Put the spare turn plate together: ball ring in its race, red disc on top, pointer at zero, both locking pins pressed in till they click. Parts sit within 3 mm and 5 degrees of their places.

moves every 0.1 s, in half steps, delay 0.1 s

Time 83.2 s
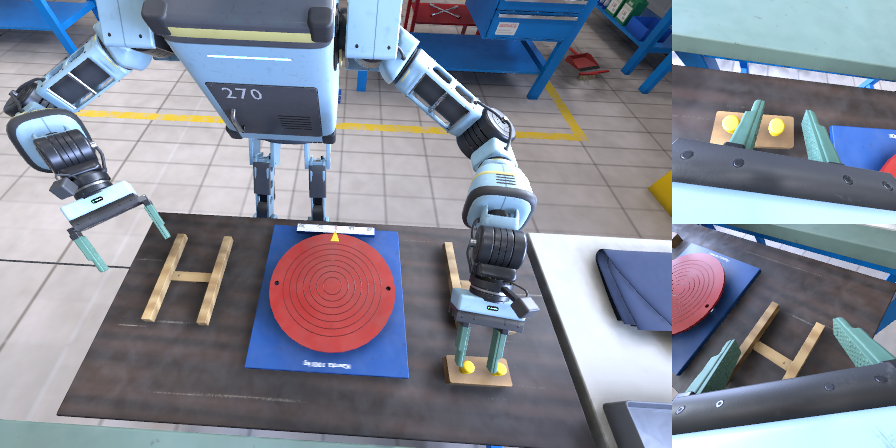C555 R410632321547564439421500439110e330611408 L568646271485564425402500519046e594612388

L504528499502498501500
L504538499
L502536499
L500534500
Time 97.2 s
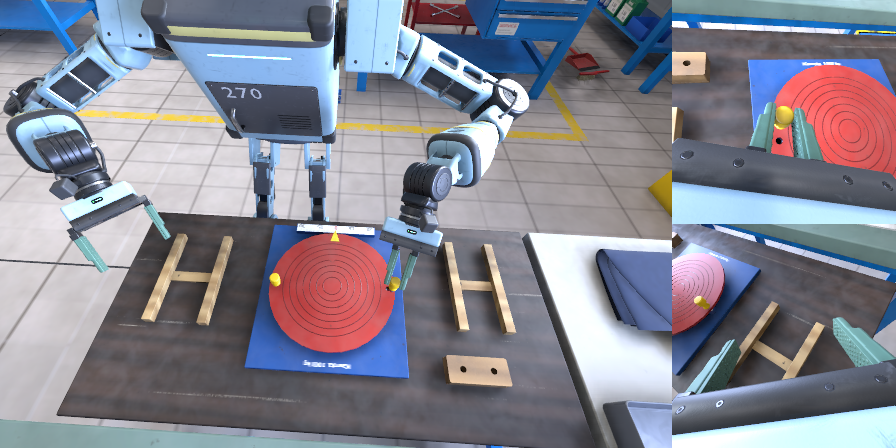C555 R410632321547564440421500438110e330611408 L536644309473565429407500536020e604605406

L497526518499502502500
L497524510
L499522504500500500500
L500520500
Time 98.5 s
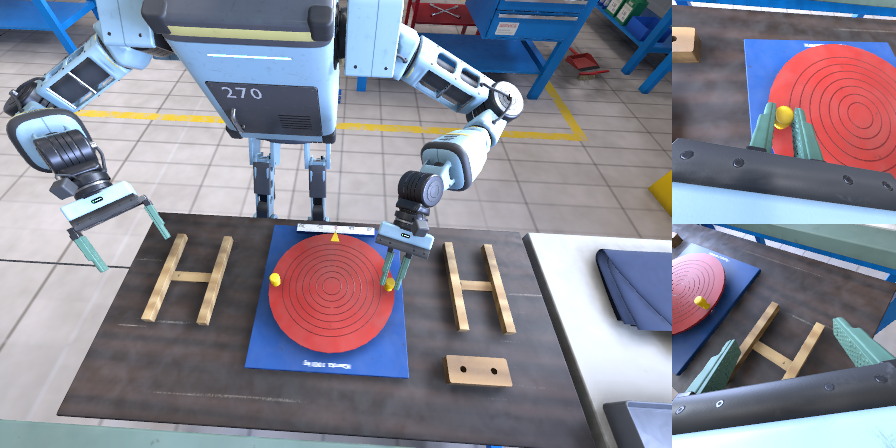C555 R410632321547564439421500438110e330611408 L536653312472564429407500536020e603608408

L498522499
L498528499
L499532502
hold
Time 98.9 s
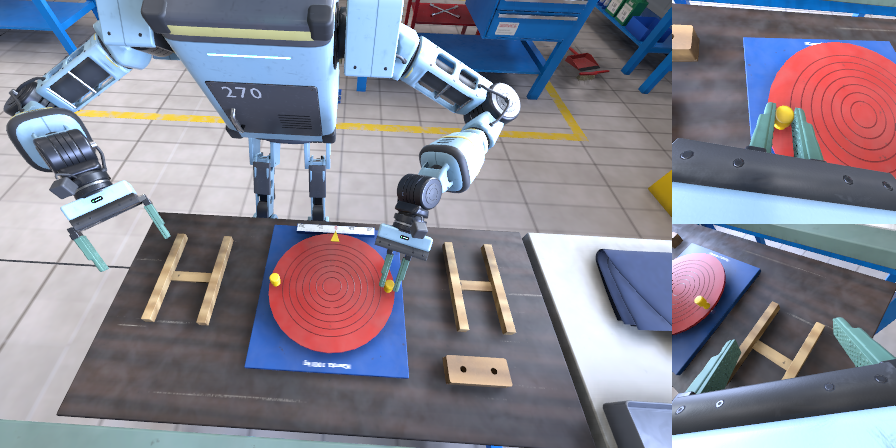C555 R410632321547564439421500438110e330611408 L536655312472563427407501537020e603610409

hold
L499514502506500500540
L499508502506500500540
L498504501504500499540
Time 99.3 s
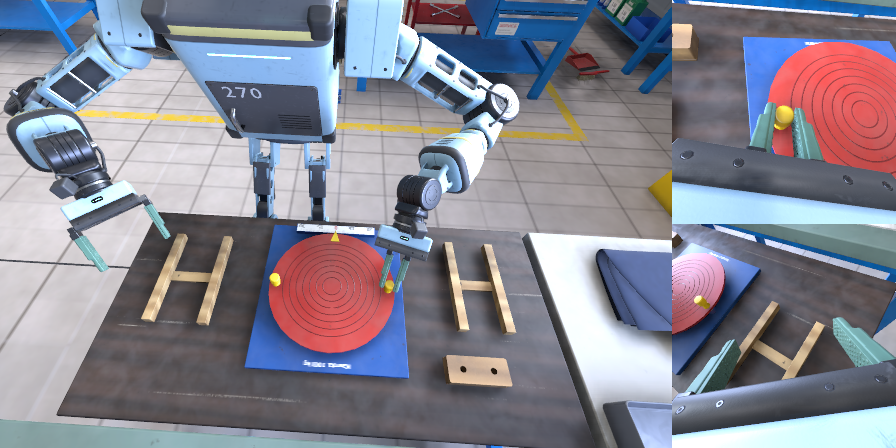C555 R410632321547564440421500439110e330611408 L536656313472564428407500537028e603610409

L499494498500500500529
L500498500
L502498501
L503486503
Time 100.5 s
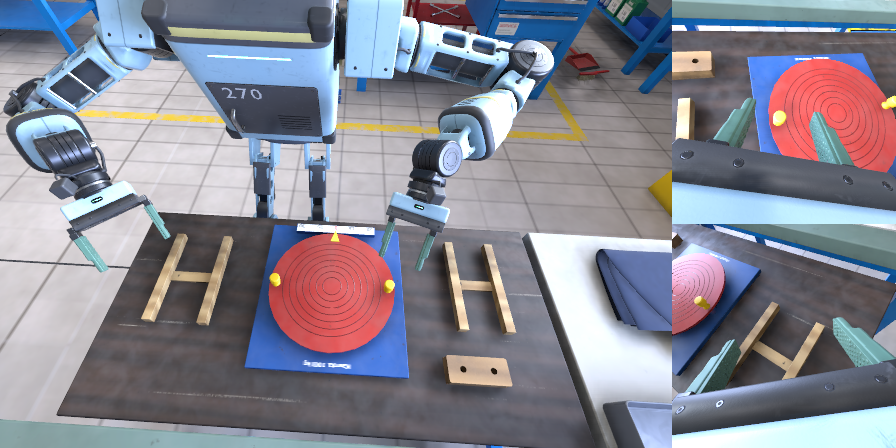C555 R410632321547564439421500438110e330611408 L540634319469564430409500540065e610582412

hold
L500500500
hold
hold
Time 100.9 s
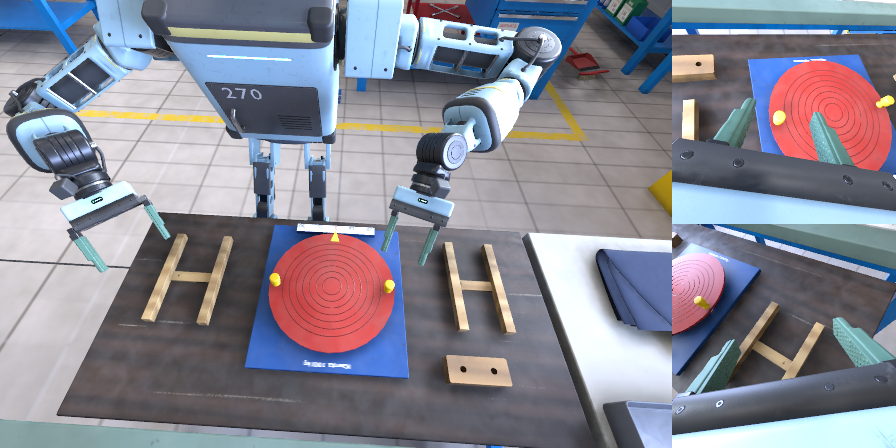C555 R410632321547564439421500439110e330611408 L540632319469564430409500541065e610580412

hold
hold
hold
hold
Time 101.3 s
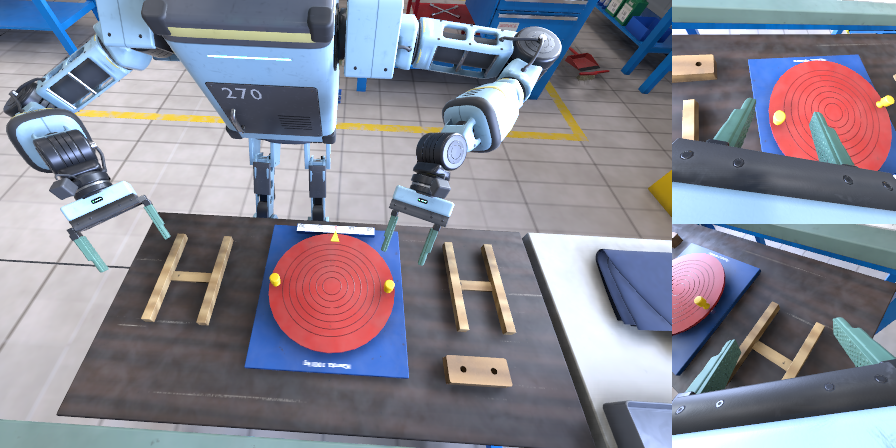C555 R410632321547564439421500438110e330611408 L540632319469564430409500541065e610580412

hold
hold
hold
hold
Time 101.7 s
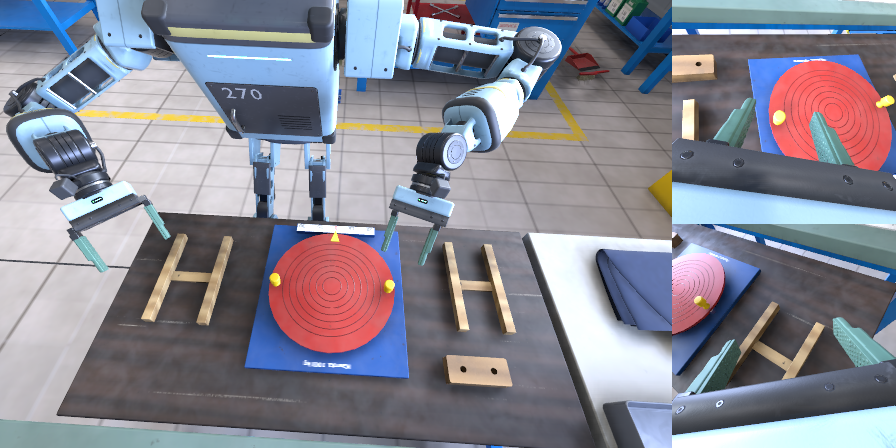C555 R410632321547564439421500438110e330611408 L540632319469564430409500541065e610580412

done
